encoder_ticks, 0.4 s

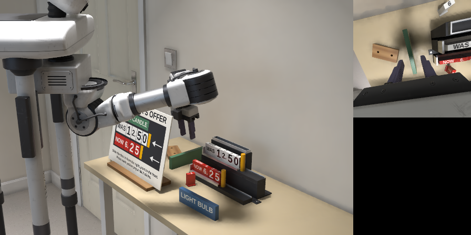R joints 14 107 -92 122 -86 75 67, 545 327 128, 13 11 -99, 66 -75 0, 44. Torso joints 674. Base. Camera 559 -1395 753, -3 95 -31, 100 3 0
2206,3265,997,3435,1071,2902,2812,44,674,0,0,2048

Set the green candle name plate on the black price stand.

2194,3260,985,3431,1064,2900,2825,44,674,0,0,2048
